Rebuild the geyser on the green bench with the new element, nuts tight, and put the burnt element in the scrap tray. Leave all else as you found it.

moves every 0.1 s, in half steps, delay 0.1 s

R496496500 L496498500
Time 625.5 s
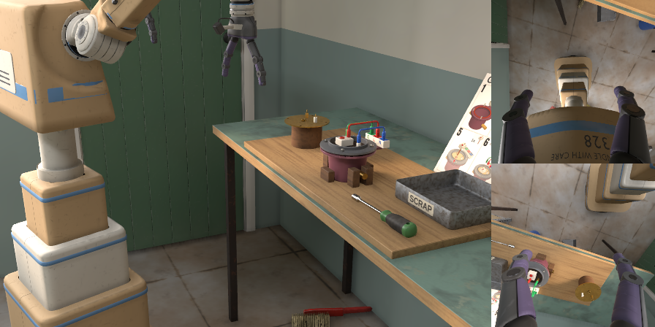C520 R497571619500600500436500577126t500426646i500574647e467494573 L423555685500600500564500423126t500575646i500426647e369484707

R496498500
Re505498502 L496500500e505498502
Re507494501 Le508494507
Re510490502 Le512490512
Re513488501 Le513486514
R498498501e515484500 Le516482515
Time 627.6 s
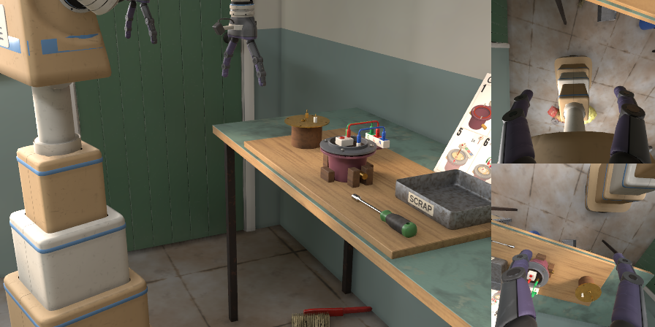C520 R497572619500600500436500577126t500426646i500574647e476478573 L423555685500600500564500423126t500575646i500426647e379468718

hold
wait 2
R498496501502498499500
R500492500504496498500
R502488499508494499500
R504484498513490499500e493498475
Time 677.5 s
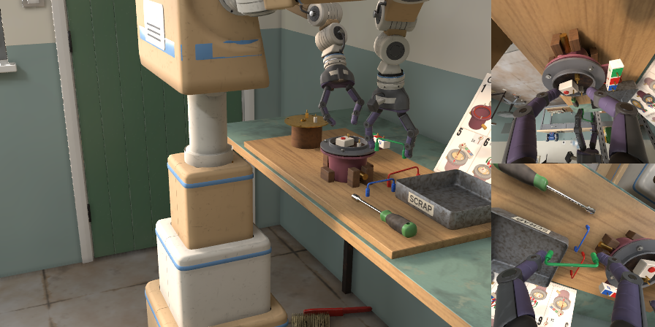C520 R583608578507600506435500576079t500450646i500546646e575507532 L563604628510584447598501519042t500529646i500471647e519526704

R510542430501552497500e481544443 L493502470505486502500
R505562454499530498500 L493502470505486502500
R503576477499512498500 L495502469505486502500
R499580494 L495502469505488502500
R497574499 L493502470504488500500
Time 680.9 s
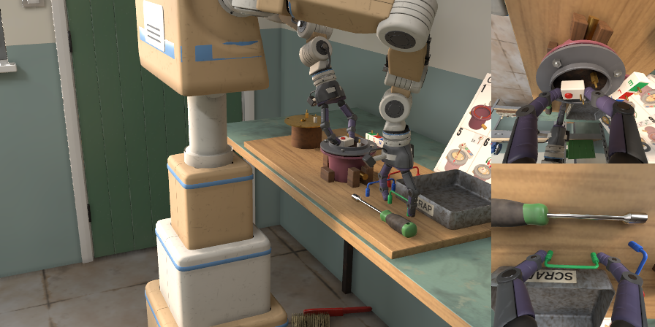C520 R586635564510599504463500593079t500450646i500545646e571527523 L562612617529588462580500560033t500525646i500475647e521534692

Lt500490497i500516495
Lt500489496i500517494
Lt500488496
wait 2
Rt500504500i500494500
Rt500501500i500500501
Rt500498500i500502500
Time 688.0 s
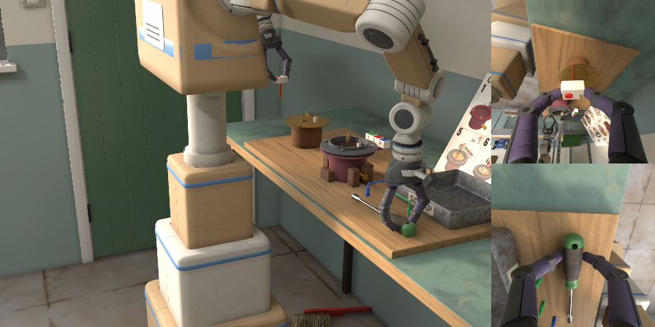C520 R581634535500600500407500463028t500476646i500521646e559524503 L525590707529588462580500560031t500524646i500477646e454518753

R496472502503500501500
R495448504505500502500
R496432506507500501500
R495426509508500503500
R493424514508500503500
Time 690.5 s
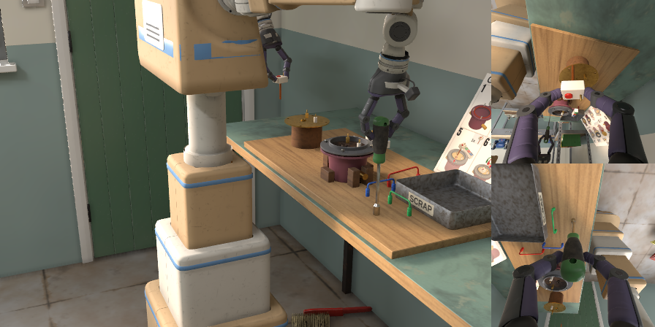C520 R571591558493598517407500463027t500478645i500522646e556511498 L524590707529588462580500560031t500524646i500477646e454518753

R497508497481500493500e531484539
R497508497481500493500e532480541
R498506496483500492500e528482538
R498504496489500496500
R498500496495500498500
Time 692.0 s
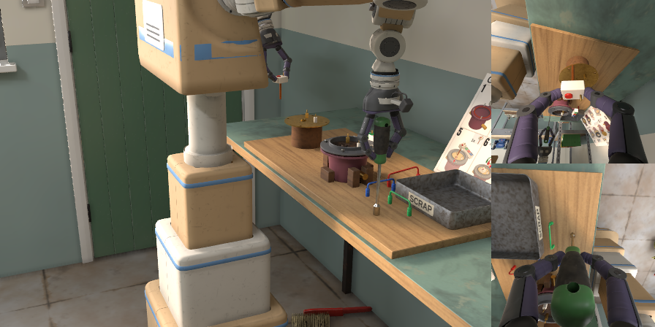C520 R572603557500600500407500463021t500480645i500518646e565510510 L525590707529588462580500560031t500524646i500477646e454518753

R497512497
hold
hold
Rt500506498i500492498
Rt500514494i500480492
Rt500523490i500469484
Rt500524489i500467482
Ri500466482
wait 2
R498500496
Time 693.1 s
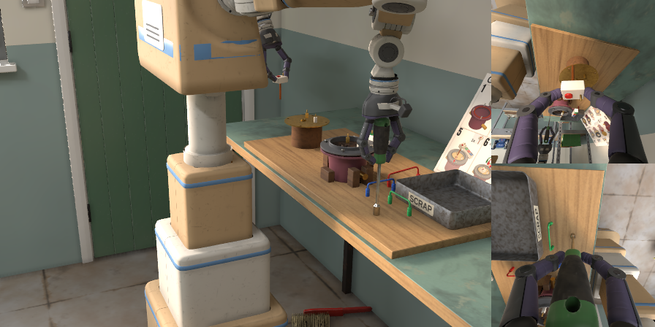C520 R572605557500600500407500463019t500481645i500517645e565511510 L524590707529588462580500560031t500524646i500477646e454518753

R498494496
R498484496
R497470499
R498450501
R497434499
R497418499e489450494
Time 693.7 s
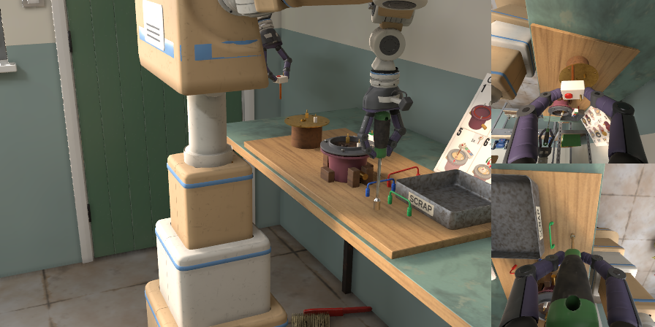C520 R572600557500600500407500463019t500481645i500517645e564508509 L525590707529588462580500560031t500524646i500477646e454518753

R497412499e486434498
R496408506e486428508
R494412516498508501500e489428514
R490440540498542501500e506436541
R485468568500580500500e524452568
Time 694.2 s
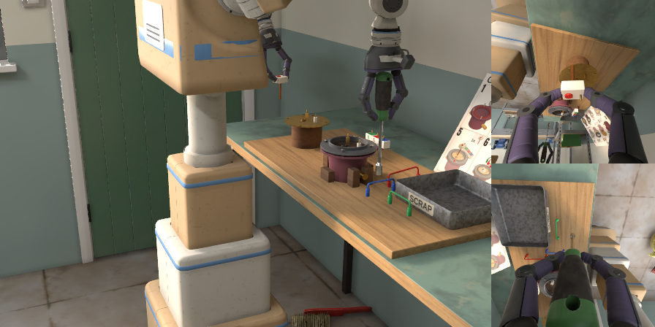C520 R571579558501600500406501465019t500481645i500517645e560493508 L525590707529588462580500560031t500524646i500477646e454518753

R480488591501602502500e538466593
R476496601501610502500e539474605
R476498603500612500500e533482612
R476498603502614499500e525490609
R476498603502612499500e518494604
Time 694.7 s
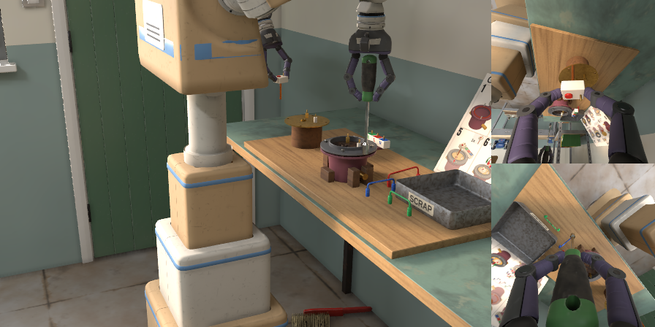C520 R567575580501600499411501546019t500481645i500517645e568484532 L525590707529588462580500560031t500524646i500477646e454518753

R476498597503606501500e510500599
R480498577503586501500
R486496557502564499500
R493496527502536499500
R496498506
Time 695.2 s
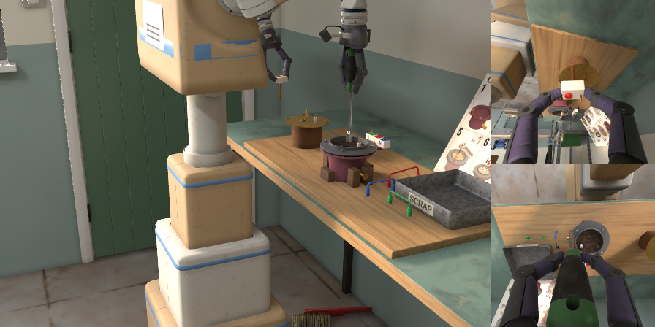C520 R562575603500600498473501596019t500481645i500517645e570483555 L524590707529588462580500560031t500524646i500477646e454518753

hold
hold
hold
hold
hold
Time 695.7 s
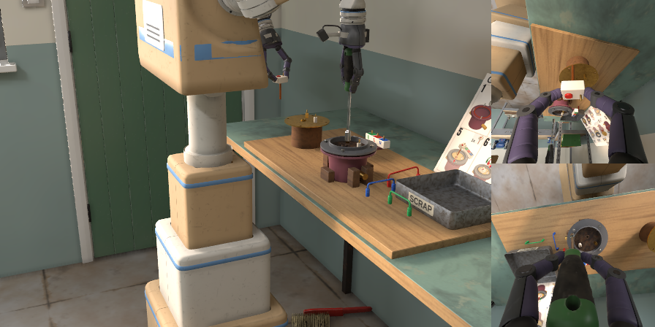C520 R562575604500600499479501598019t500481645i500517645e570484555 L524590707529588462580500560031t500524646i500477646e454518753

R500496496
hold
hold
R498498496
Rt500524489i500467483
R503502492504496505500
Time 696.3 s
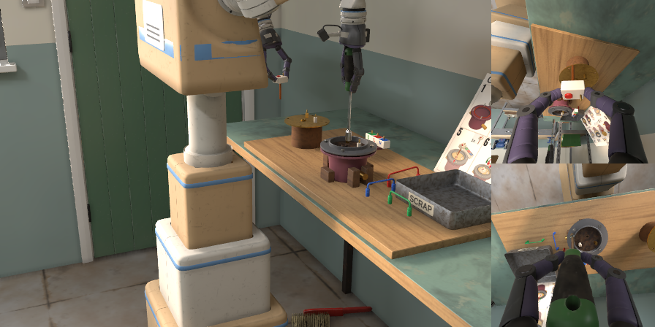C520 R562575604500600499479501598019t500481645i500517645e570484555 L524590707529588462580500560031t500524646i500477646e454518753

R508512483512488512500
R513518476519482518500
R517520475521480521500
R515516480516484517500
R506514489
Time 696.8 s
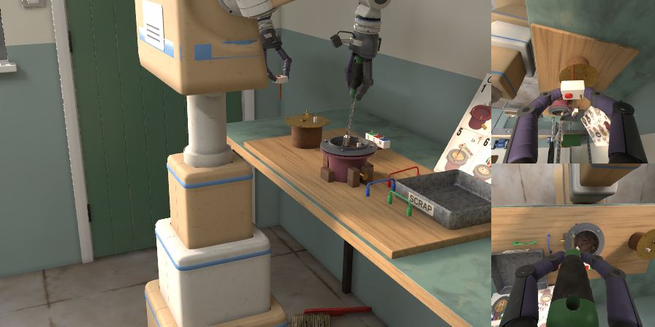C520 R565579600486598511468485594019t500481645i500517646e573490543 L525590707529588462580500560031t500524646i500477646e454518753

R498508496
R496506500
R497504499
R499504498
R497504497500504500500
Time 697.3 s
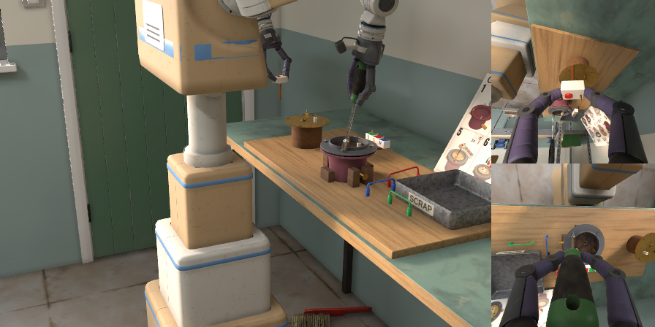C520 R565582600485598512467483593019t500481645i500517646e573493540 L524590707529588462580500560031t500524646i500477646e454518753

R492502497498508501500
R490500498498512501500
R490500498498512501500
R488500499498508501500
R487500501497498497500
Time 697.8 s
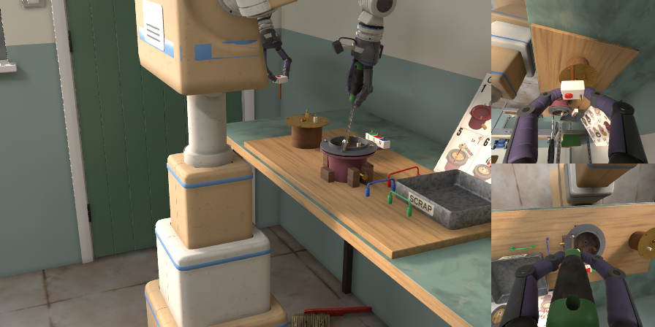C520 R564582600485598512474484595019t500481645i500517646e573493540 L525590707529588462580500560031t500524646i500477646e454518753

R486500504497490493500
R485496507496486491500
R485496507494486492500
R485496507494486492500e497484537
R485496507494484492500e497484537
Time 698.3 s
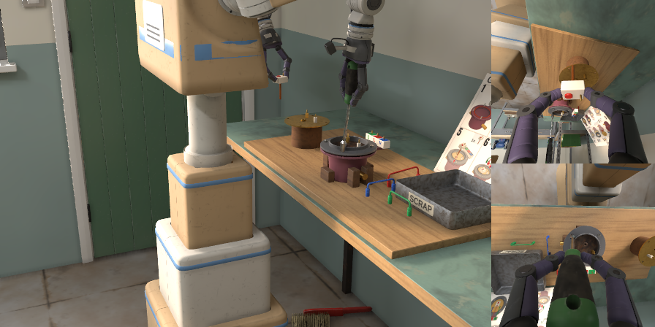C520 R561582601491599507465490593019t500481645i500517646e573491546 L524590707529588462580500560031t500524646i500477646e454518753

R487498506494484492500e497488537
R487498506494486492500e497490537
R489500505495488494500
R491500504496490495500
R496500502496494495500
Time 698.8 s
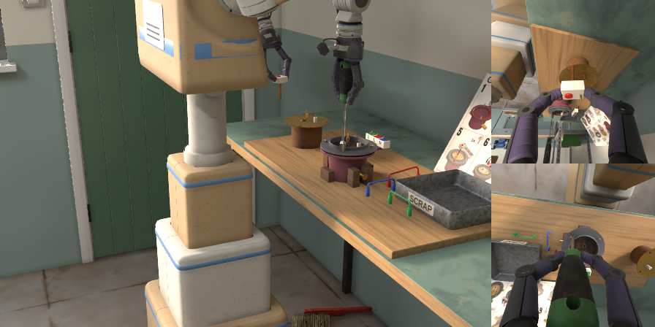C520 R559582603499600501453498588019t500481645i500517646e572488555 L524590707529588462580500560031t500524646i500477646e454517753

R500500500498496496500
hold
hold
R499500498500454500500
R499498498500406500500
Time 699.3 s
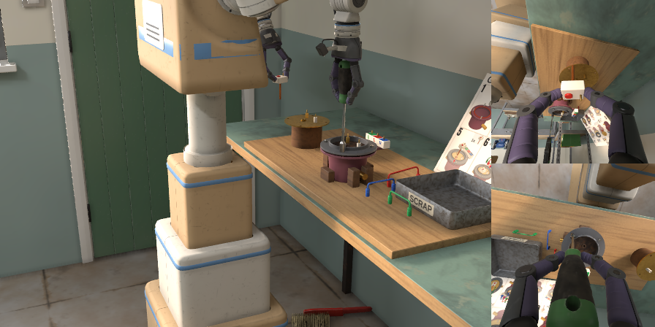C520 R559583604500600500449500586019t500481645i500517646e572488558 L524590707529588462580500560031t500524646i500477646e454518753

R498498496499382498500e494490507
R498500496499380498500
R498498496499380498500
R498498496500380500500e495490502
R498500496502378499500
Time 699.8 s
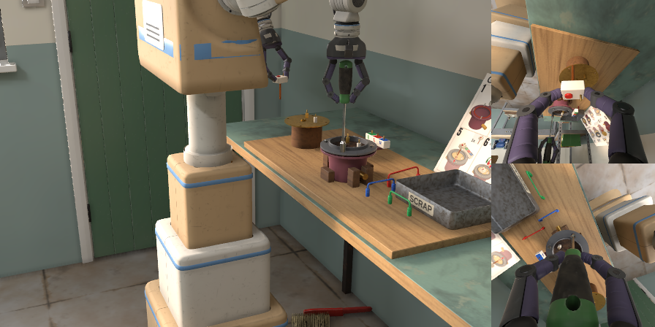C520 R559583604500600499400500502019t500481645i500517646e571486559 L524590707529588462580500560031t500524646i500477646e454518753

R499498498502378499500
R499498498500382500500e495490504
R499500498500382500500
R499498498502380499500
R498498496502382499500
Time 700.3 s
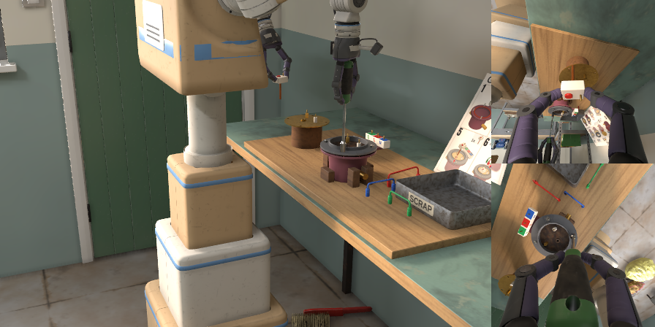C520 R559583604500600500450500414019t500481645i500517646e570483559 L524590707529588462580500560031t500524646i500477646e454518753

R498500496502380499500e495490504
R499498498502380499500
R499498498502380499500
R499500498500382500500
R499498498500380500500e495492504
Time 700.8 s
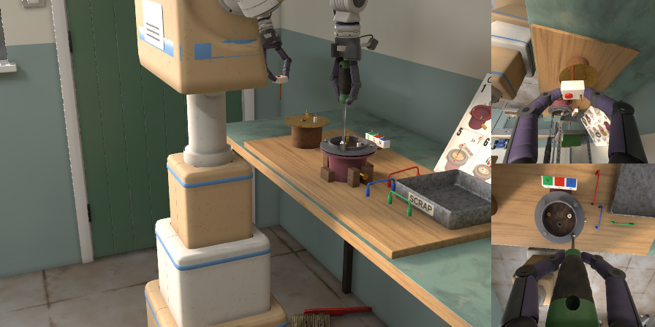C520 R559583604500600500551500414019t500481645i500517646e569481560 L524590707529588462580500560031t500524646i500477646e454518753

R499498498502380499500
R498500496502380499500
R498500496500380500500t500518492i500474488e494492505
R499500498500380500500t500506498i500491497
R499500498500394500500t500499500i500501500
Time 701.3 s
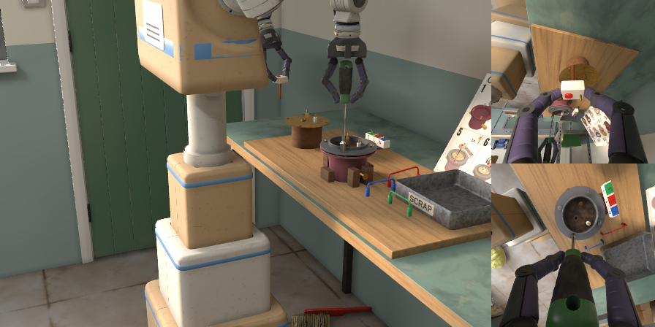C520 R559583604500600500600500502020t500481645i500517646e567479561 L524590707529588462580500560031t500524646i500477646e454518753

R498498496500474500500t500497500i500503500
R498498496500558500500t500496500i500505500
R498498496501606502500t500492500i500509500e505508498
R498498496501618502500
R498498496500618500500t500496500
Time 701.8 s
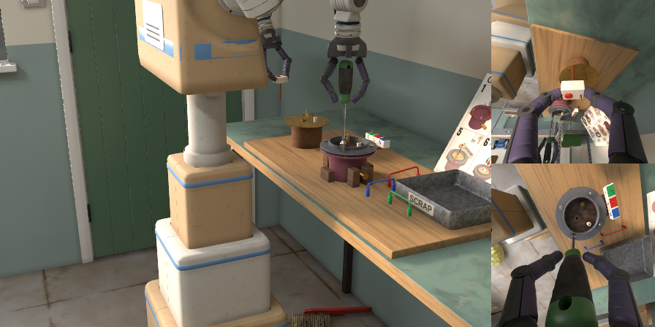C520 R559582604500600500599500484034t500474645i500525646e567479561 L525590707529588462580500560031t500524646i500477646e454518753

R497498497499616498500
R497496499500618500500e502506499
R498496496502616499500t500500501
R498496496502614499500
R498498496500614500500
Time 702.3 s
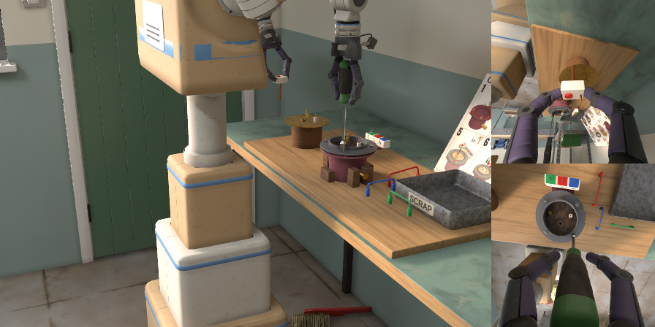C520 R559582604500600500537500407040t500471646i500528646e568480560 L524590707529588462580500560031t500524646i500477646e454518753

R498498496500616500500
R499498498500616500500e503506503
R499498498500614500500
R497498499500616500500
R497498497500616500500
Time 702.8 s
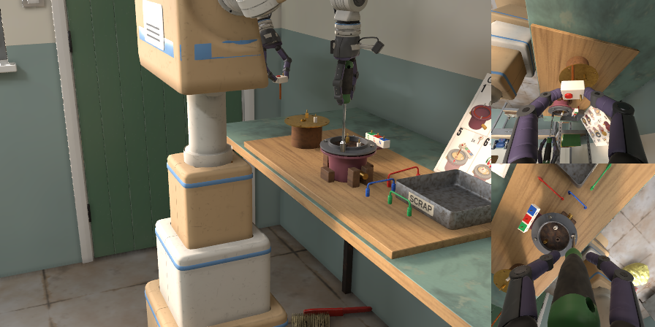C520 R559582604500600500440500420040t500471646i500528646e570483559 L524590707529588462580500560031t500524646i500477646e454518753

R498498496500616500500e504508498
R498498496502616499500
R498498496500614500500
R498498496500616500500e505508498
R499498498501618502500
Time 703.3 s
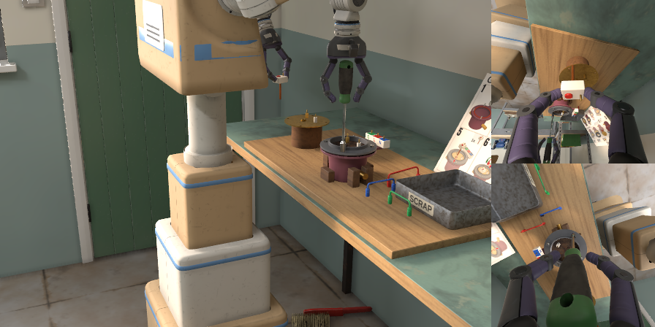C520 R559582604500600500400500509040t500471646i500528646e571485558 L524590707529588462580500560031t500524646i500477646e454518753

R498498496502618499500
R498498496500616500500e504510500
R498498496500614500500
R499498498500614500500
R499498498502616499500e504508498
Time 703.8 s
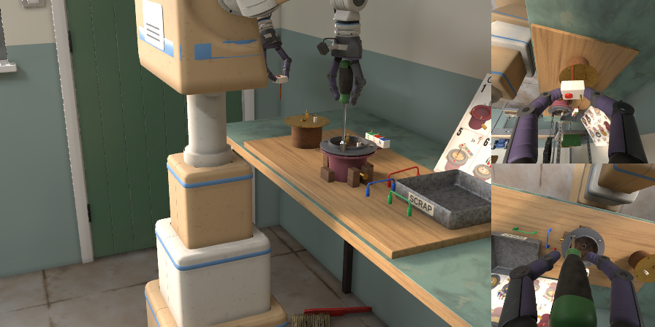C520 R559582604500600500457500590040t500471646i500528646e572487558 L524590707529588462580500560031t500524646i500477646e454518753

R498498496502614499500t500506500i500496501
R498498496502616499500
R498498496501608502500t500506499i500495500e502508499
R498498496501572502500t500506500i500494500
R498498496500528500500t500505500i500494500
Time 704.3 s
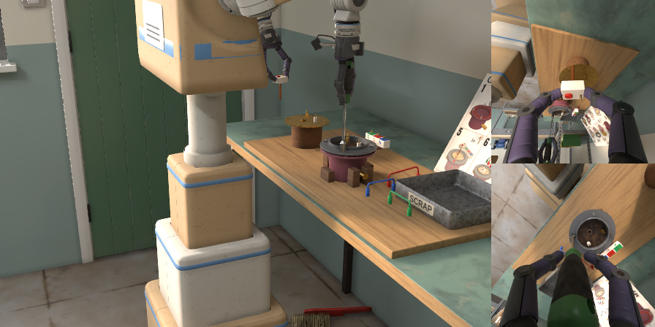C520 R559582604500600500550500586030t500478646i500524647e573490557 L524590707529588462580500560031t500524646i500477646e454518753

Rt500505500i500495500
Rt500501499i500498499 Lt500489497i500517494
R499498498500492500500t500510496i500485494
R499498498500450500500t500518492i500473488
R498498496500406500500t500519492i500472488
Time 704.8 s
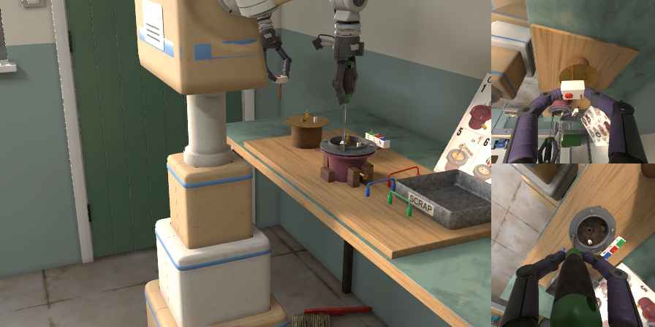C520 R559582604500600500551500586022t500481646i500520646e573489557 L524590707529588462580500560031t500524646i500477646e454518753

R498498496500380500500t500517493i500475490e496490502
R499498498500378500500t500515494i500477491
R499498498500374500500i500479491
R499496498500374500500t500514495i500479492
R498496496500374500500i500480492e495488504
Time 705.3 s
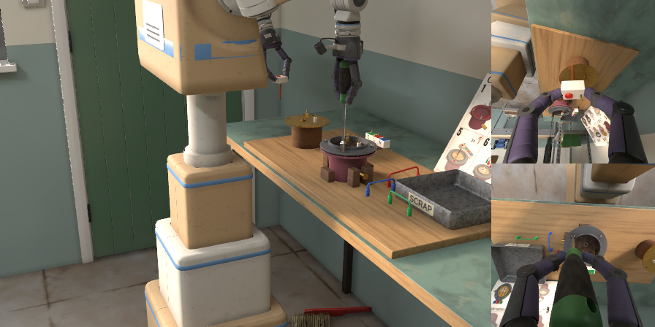C520 R559582604500600500451500587021t500482645i500520646e572488558 L524590707529588462580500560031t500524646i500477646e454518753

R497498499500376500500t500513495
R497498499500372500500i500481493
R497498499500374500500e496490502
R498498496502374499500
R498498496502374499500
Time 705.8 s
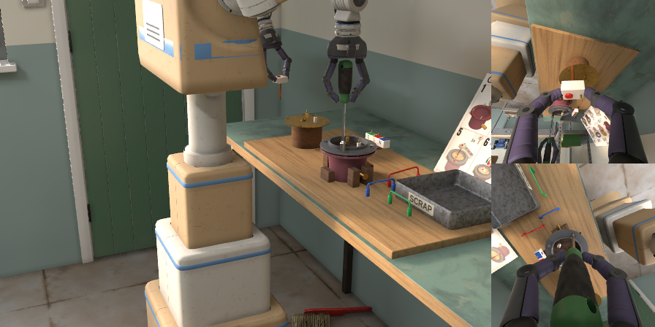C520 R559582604500600500400500495021t500482646i500520646e571485558 L524590707529588462580500560031t500524646i500477646e454518753

R498498496500376500500e494490505
R498498496499376498500
R497496497499376498500
R497498497500376500500
R498498496500376500500e495490504
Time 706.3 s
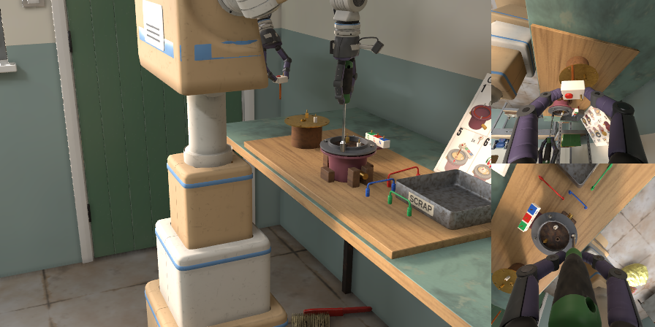C520 R559582604500600500460500408021t500482646i500520646e569483559 L524590707529588462580500560031t500524646i500477646e454518753

R498498496500376500500
R498498496500376500500
R497498497500374500500e494490505
R498498496500376500500
R498496496500374500500
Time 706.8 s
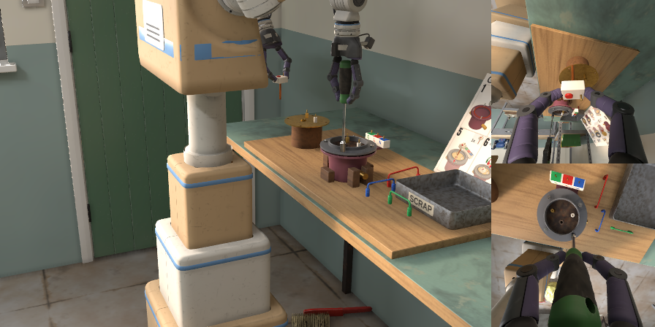C520 R559582604500600500563500423021t500482646i500520646e568480560 L524590707529588462580500560031t500524646i500477646e454518753

R500498496500376500500
R500498496500374500500t500510496i500486495e494488505
R499498498500374500500t500503499i500495499
R499498498500392500500t500499500i500501500
R498498496500472500500t500497500i500503500
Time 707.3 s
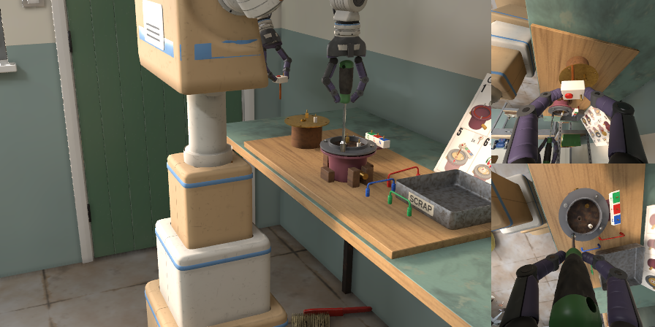C520 R559582604500600500598500521023t500481646i500520647e566477561 L524590707529588462580500560031t500524646i500477646e454518753

R498498496500564500500t500495500i500505500
R498498496503614501500t500491500i500508500e505508496
R499498498503622501500t500493500i500505500
R499496498502624499500
R499496498500626500500
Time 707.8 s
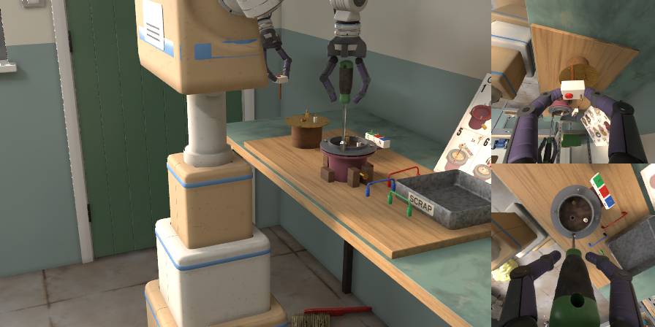C520 R559582604500600500591500459039t500472646i500528647e567478560 L525590707529588462580500560031t500524646i500477646e454518753

R498498496500624500500
R498498496500626500500e504508500
R498498496500626500500
R498498496500624500500
R498498496500622500500
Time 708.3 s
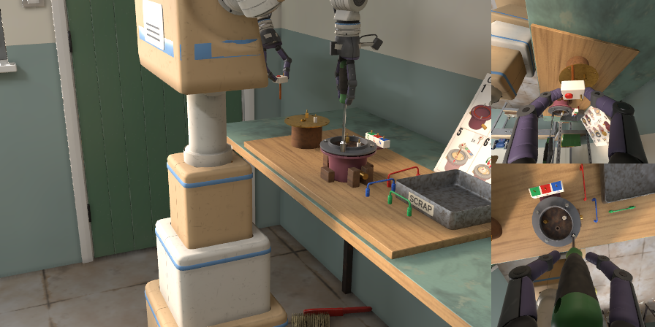C520 R559582604500600500505500400040t500471646i500528647e569481560 L524590707529588462580500560031t500524646i500477646e454518753

R499498498500624500500e504508498
R497498499502626499500
R497498497500624500500
R498498496500624500500e506510499
R499498498500624500500
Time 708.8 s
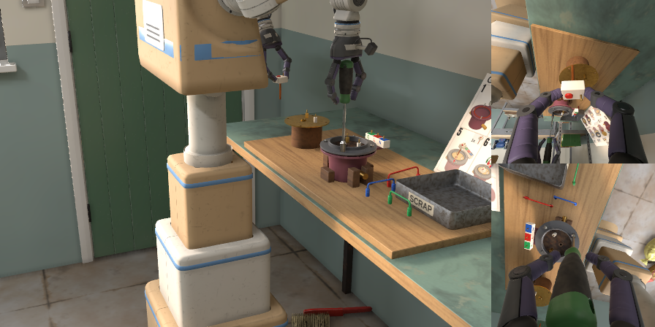C520 R559582604500600500413500450040t500471646i500528647e570484559 L524590707529588462580500560031t500524646i500477646e454518753

R499498498500624500500
R498498496500626500500e504508498
R498498496502626499500
R498498496502622499500
R498498496501624502500
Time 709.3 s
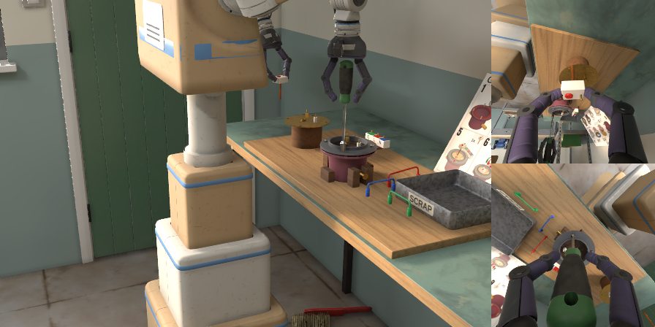C520 R559582604501600500416500554040t500471646i500528647e571486558 L524590707529588462580500560031t500524646i500477646e454518753

R498498496501626502500e504510498
R498498496500624500500
R497498499500624500500t500505500i500495500
R497498499500622500500e503508501
R498498496500616500500i500495500
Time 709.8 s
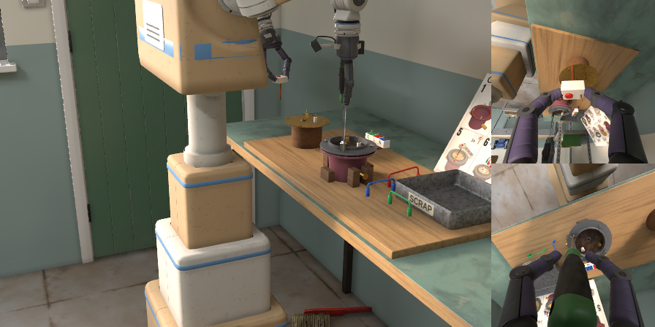C520 R559582604500600500511500599035t500474646i500526647e572489557 L524590707529588462580500560031t500524646i500477646e454518753

R498498496502574499500t500504500i500495500
R498498496502530499500t500504500i500495500
Rt500504500i500495500
R498498496500500500500t500504500i500495500
Rt500504500i500495500
R498498496500478500500t500502500i500497499
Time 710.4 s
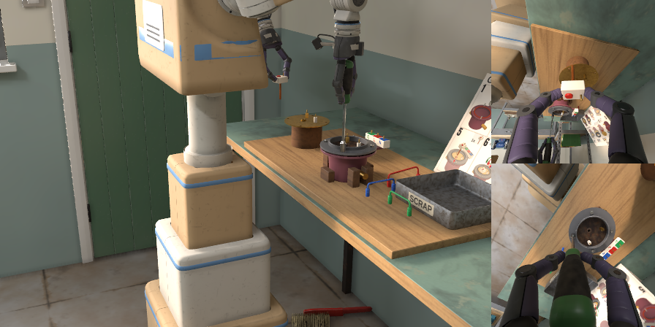C520 R559582604500600500552500585022t500480646i500519647e573490557 L524590707529588462580500560031t500524646i500477646e454518753

R499498498500432500500t500506498i500490496
R498498496500394500500t500511495i500483492e497490503
R498498496500378500500t500513495i500481492
R498498496500374500500t500513495i500481492
R499498498500376500500e495492504
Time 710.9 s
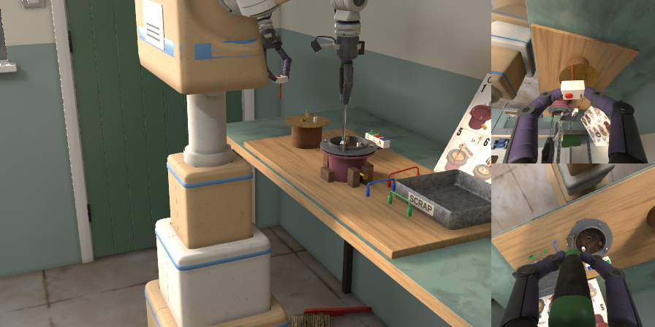C520 R559582604500600500492500600018t500482646i500517646e572488557 L525590707529588462580500560031t500524646i500477646e454517753

R499498498500374500500
R498498496500378500500
R497498497500376500500e495490504
R497498497500378500500
R498498496500376500500
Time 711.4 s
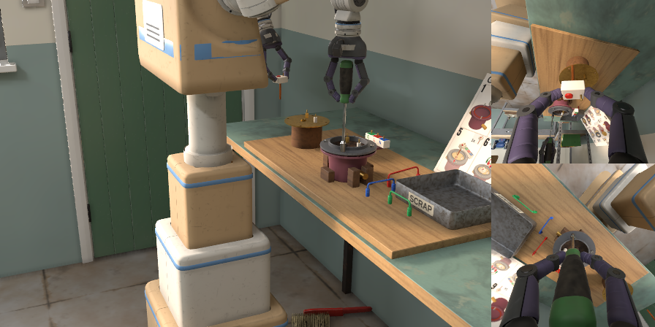C520 R559582604500600500408500539018t500482646i500517646e571486558 L524590707529588462580500560031t500524646i500477646e454518753

R498498496500374500500e494490507
R498498496500376500500
R498498496500376500500
R499498498500374500500
R499498498500374500500e493488508
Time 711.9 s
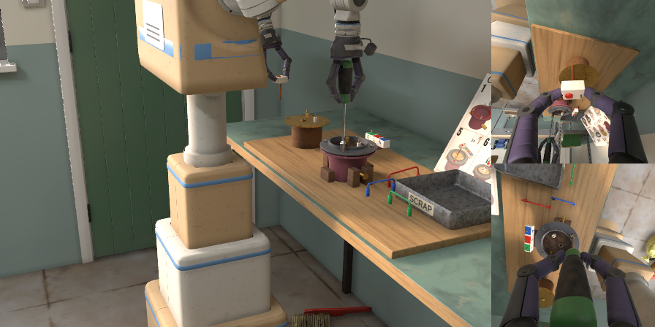C520 R559582604500600499423499436018t500482646i500517646e570483559 L524590707529588462580500560031t500524646i500477646e454518753

R498498496500376500500
R498496496500374500500
R498498496500376500500e495490504
R499498498500374500500
R499498498500378500500
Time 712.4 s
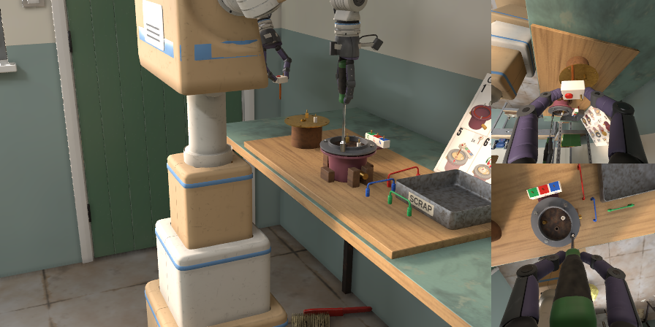C520 R559582604500600499523499403018t500482646i500517646e568481560 L524590707529588462580500560031t500524646i500477646e454518753

R499498498500378500500e494490505
R498498496500376500500
R498498496500374500500
R498496496501376502500t500507498i500489497e495490502
R498498496501374502500t500501500i500499500
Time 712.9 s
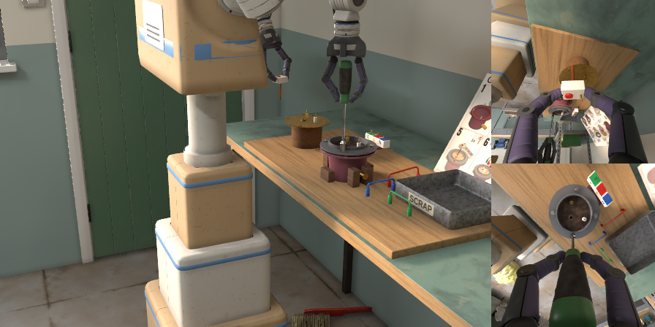C520 R559582604501600500597499476018t500482646i500517646e567478561 L524590707529588462580500560031t500524646i500477646e454518753

R499498498500420500500t500498500i500502500
R499498498500512500500t500496500i500504500
R498498496500588500500t500491500i500509500
R498498496500620500500t500492500i500509500e505510498
R498498496500624500500
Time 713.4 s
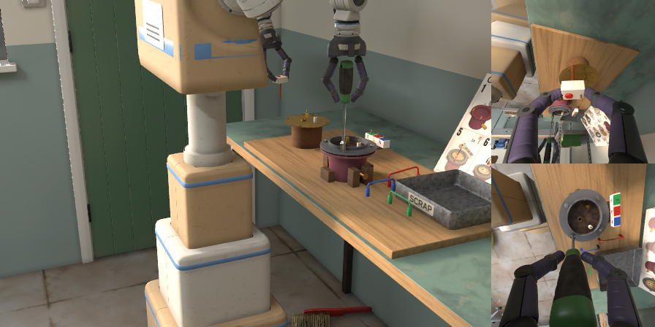C520 R559582604500600500600500503028t500477646i500522647e567478561 L524590707529588462580500560031t500524646i500477646e454518753

R499498498502624499500i500503500
R498498496502626499500e505510498
R498498496500624500500
R498498496500626500500
R498498496500624500500
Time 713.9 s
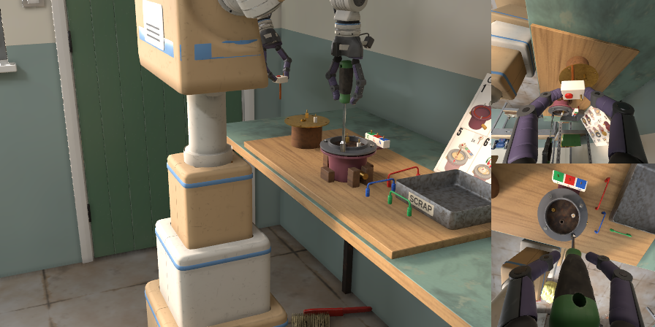C520 R559582604500600500548500412039t500472646i500528647e568480560 L524590707529588462580500560031t500524646i500477646e454518753

R498498496500622500500e505510498
R497498499500622500500
R497498499500622500500
R498498496499624498500e504510500
R498498496499622498500
